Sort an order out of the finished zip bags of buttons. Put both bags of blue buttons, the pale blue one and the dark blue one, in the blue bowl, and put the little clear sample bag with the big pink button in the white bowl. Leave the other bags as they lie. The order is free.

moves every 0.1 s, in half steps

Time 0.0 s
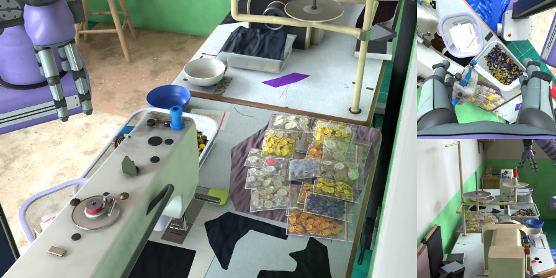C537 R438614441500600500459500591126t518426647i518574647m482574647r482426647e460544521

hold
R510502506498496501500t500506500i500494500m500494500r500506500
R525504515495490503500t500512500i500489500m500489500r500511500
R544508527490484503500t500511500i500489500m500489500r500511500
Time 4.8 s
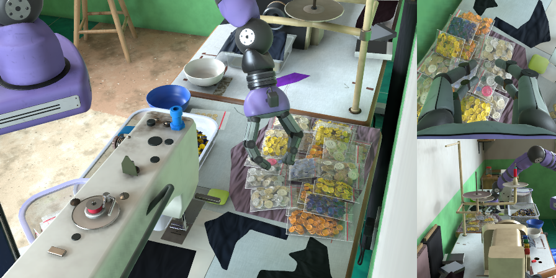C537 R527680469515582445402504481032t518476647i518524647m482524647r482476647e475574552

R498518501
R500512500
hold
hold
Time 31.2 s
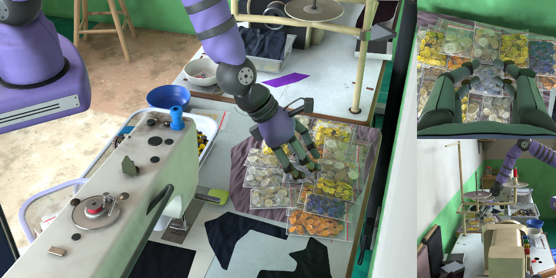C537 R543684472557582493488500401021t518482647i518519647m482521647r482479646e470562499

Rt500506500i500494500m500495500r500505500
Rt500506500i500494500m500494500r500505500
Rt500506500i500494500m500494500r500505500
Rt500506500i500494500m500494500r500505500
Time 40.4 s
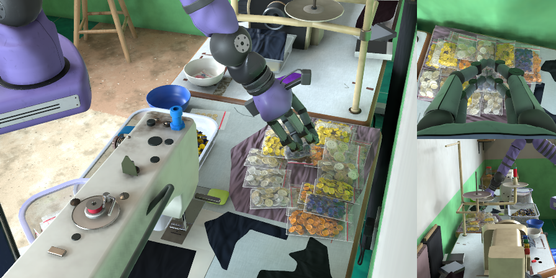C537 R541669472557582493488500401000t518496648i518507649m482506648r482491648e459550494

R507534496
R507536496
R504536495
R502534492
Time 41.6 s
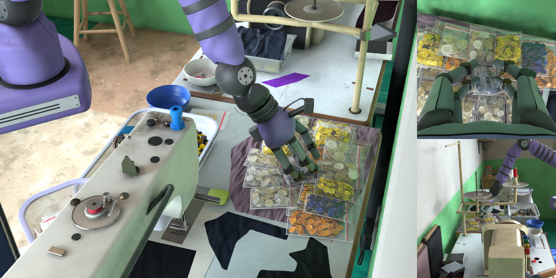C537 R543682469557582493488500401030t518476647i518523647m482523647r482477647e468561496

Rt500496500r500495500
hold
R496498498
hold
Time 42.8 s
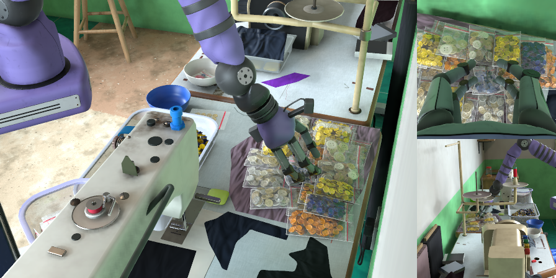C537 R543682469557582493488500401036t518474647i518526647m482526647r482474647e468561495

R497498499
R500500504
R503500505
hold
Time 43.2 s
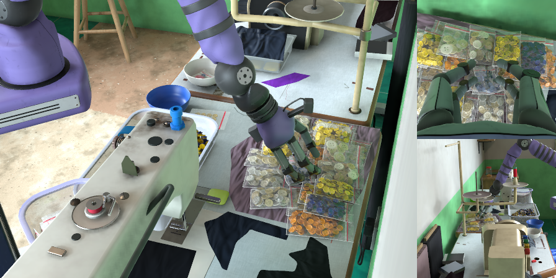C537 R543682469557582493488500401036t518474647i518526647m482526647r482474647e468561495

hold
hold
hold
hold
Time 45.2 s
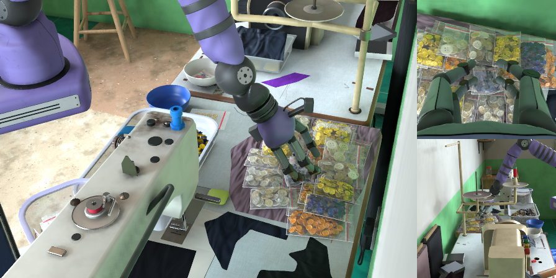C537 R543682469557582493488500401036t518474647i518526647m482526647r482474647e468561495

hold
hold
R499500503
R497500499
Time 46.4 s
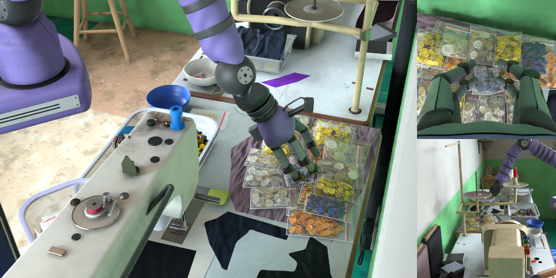C537 R543682470557582493488500401036t518474647i518526647m482526647r482474647e468561496

hold
hold
hold
R498500497
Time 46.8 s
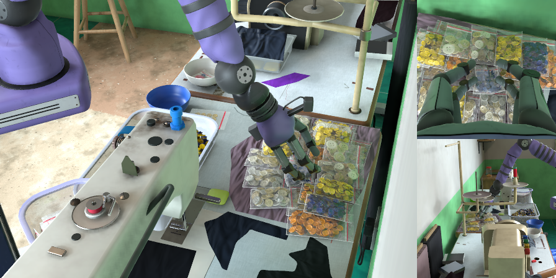C537 R543682470557582493488500401036t518474647i518526647m482526647r482474647e468561496

R500500496
hold
hold
R500500500
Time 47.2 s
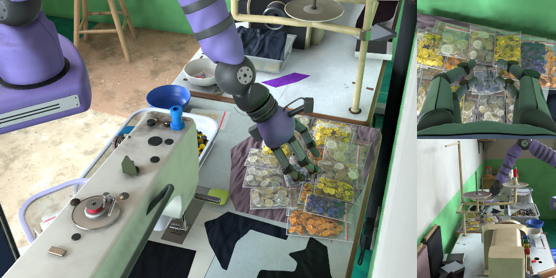C537 R543682469557582493488500401036t518474647i518526647m482526647r482474647e468561495

hold
hold
hold
hold
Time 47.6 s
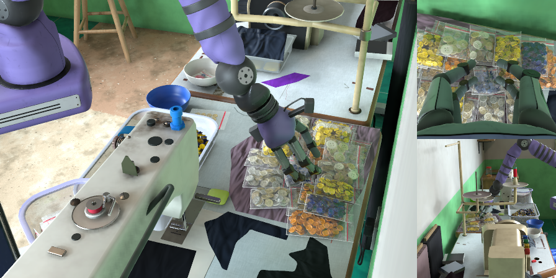C537 R543682469557582493488500401036t518474647i518526647m482526647r482474647e468561495

hold
hold
R500500504
Rt500503500i500498500m500498500r500502500
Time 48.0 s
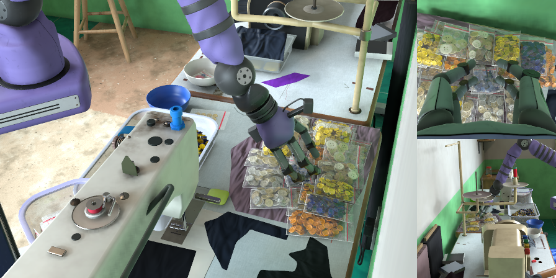C537 R543682469557582493488500401036t518474647i518526647m482526647r482474647e468561495

R494504501504500500500t500503499i500496499m500496499r500504499
R488510500509500499500t500505498i500493498m500493498r500507498e496504481
R489510497t500501500i500499500m500499500r500501500
R495508499t500503500i500496500m500496500r500504500
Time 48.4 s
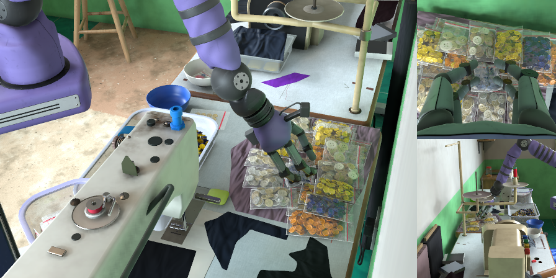C537 R541684469557582496488504401028t518478646i518522646m482521646r482478646e468561493

R497506499502500499500t500499501i500502501m500502501r500498501
R499504498t500500501i500500501m500500501r500500501
R498502497t500504501i500497501m500496501r500503501
R500500496
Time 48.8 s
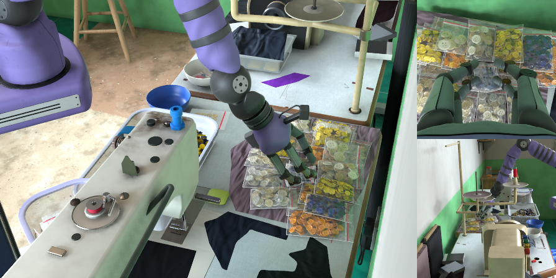C537 R541685469558582497488505401023t518481647i518520647m482519647r482480647e468562493

R500500496t500506500i500495500m500495500r500505500
R498500497t500506500i500494500m500494500r500506500
R498500497t500506500i500494500m500494500r500506500
R499500494t500506500i500494500m500494500r500506500
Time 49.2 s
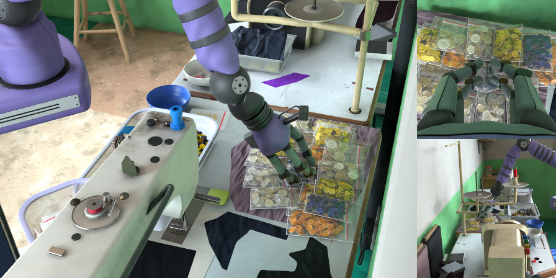C537 R541685469558582497488505401009t518488647i518514647m482514647r482485647e468562492

R500498493t500506499i500494499m500493499r500507499
R501500495t500506500i500494500m500493499r500507499
R500500496t500505500i500495500m500493499r500507499
Rt500505500i500495500m500494499r500506499
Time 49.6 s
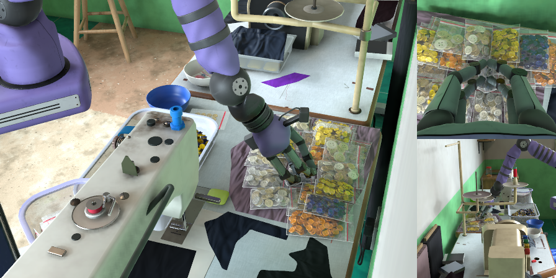C537 R541685467558582497488505401000t518494647i518508647m482509647r482490647e467562491

R499500498t500506499i500494499m500494499r500507499
R498500497t500505499i500493499m500493499r500507499
R497498495i500492499m500493499r500503499
R502500499t500504498i500494497m500494497r500507497
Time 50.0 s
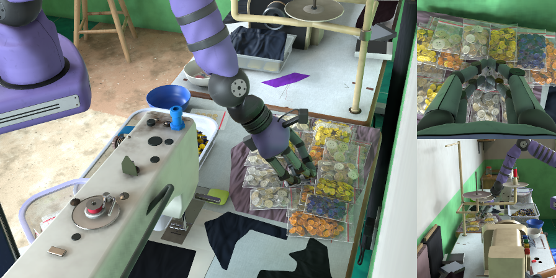C537 R540685466558582497488505401000t518495648i518507649m482507649r482489649e467562490

Rt500508497i500489495m500489495r500512495
R502500499t500509496
R501500497i500489495r500512495
R500500496
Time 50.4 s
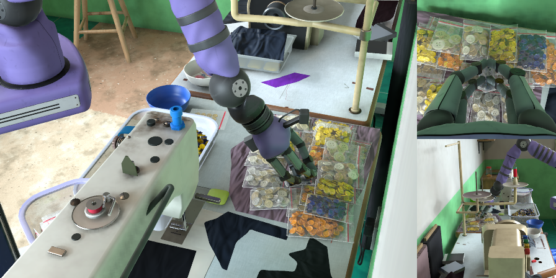C537 R541685466558582497488505401000t518496648i518507648m482507648r482490648e467563489

hold
hold
hold
hold
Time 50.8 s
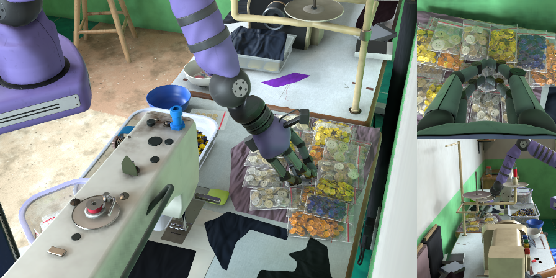C537 R541685466558582497488505401000t518496648i518507648m482507648r482490648e467563489

hold
R497500495
hold
hold
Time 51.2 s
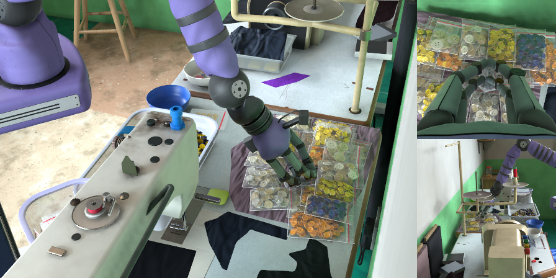C537 R540685465558582497488505401000t518496648i518507648m482507648r482490648e467563489

hold
hold
hold
hold
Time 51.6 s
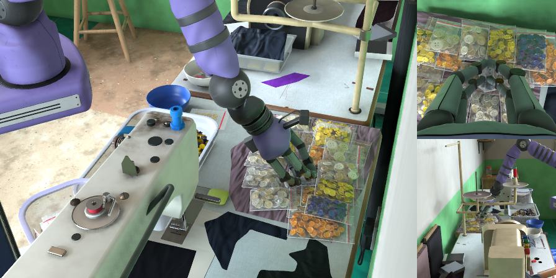C537 R541685465557582497488504401000t518496648i518507648m482507648r482490648e467563489

hold
R499500498
hold
hold
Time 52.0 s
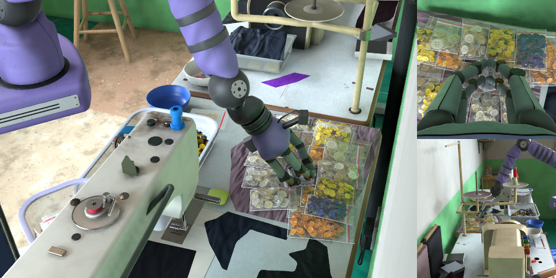C537 R540685465558582497488505401000t518496648i518507648m482507648r482490648e467563489

hold
hold
hold
hold
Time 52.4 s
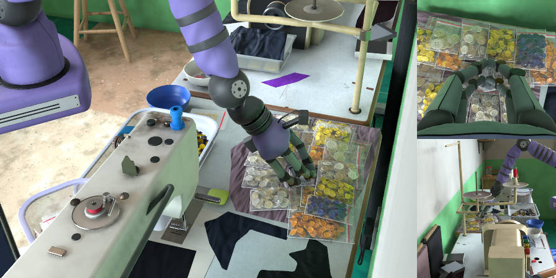C537 R540685465558582497488505401000t518496648i518507648m482507648r482490648e467563489

hold
hold
hold
R500496500
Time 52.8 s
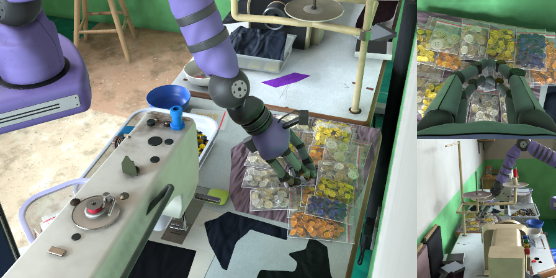C537 R540685465558582497488505401000t518496648i518507648m482507648r482490648e467563489

R500492500
R500486500
R500478500
R500466500
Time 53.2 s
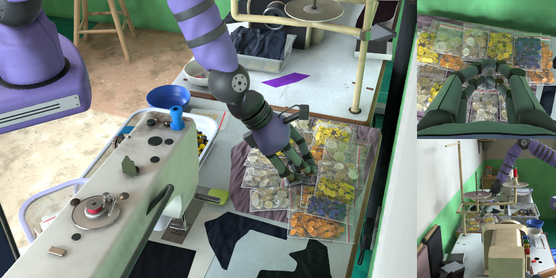C537 R540681465557582497488504401000t518496648i518507648m482508648r482490648e465560488

R500456500
R499470498
R499488498
hold
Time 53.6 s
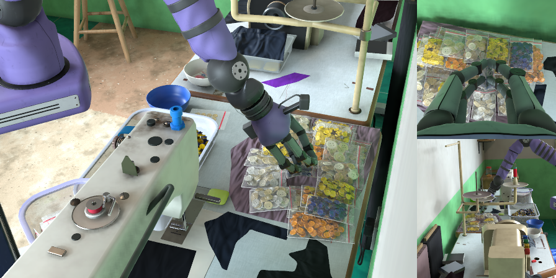C537 R540676465558582497488504401000t518496648i518507648m482508648r482490648e461556486

hold
hold
hold
R501500506
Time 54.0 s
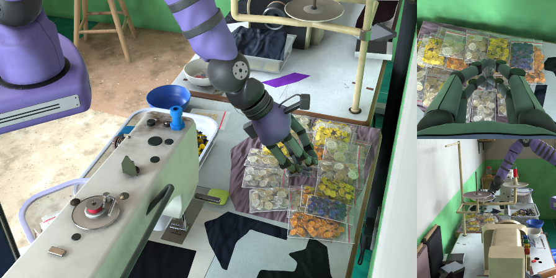C537 R540676465558582497488505401000t518496648i518507648m482508648r482490648e461556486

R502500508
hold
R500500500
R499500498
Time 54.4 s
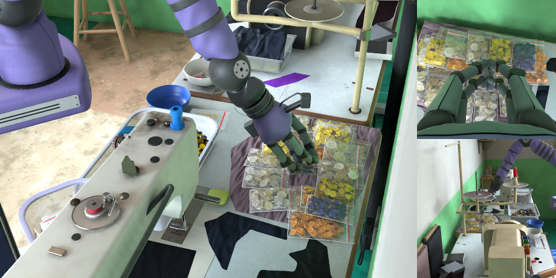C537 R541676466558582497488505401000t518496648i518507648m482508648r482490648e461556487

hold
hold
hold
hold
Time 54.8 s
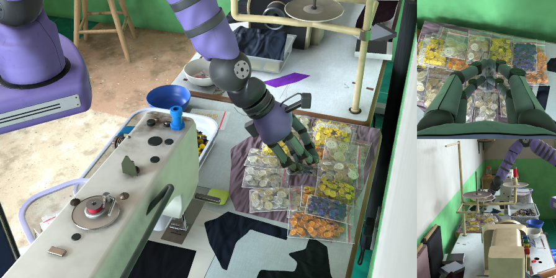C537 R541676466558582497488505401000t518496648i518507648m482508648r482490648e461556487

hold
R500500500
R501500497
hold
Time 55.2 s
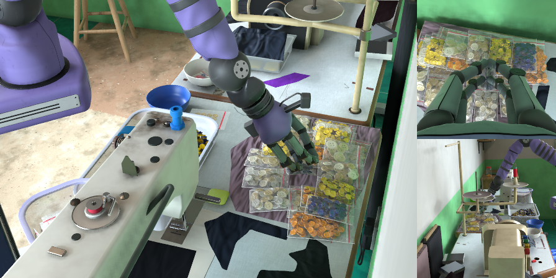C537 R541676466558582497488505401000t518496648i518507648m482508648r482490648e461556487

hold
hold
hold
hold
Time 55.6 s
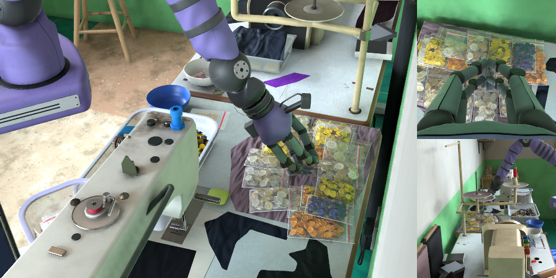C537 R541676466558582497488505401000t518496648i518507648m482508648r482490648e461557487

hold
hold
R498498501
R499500503
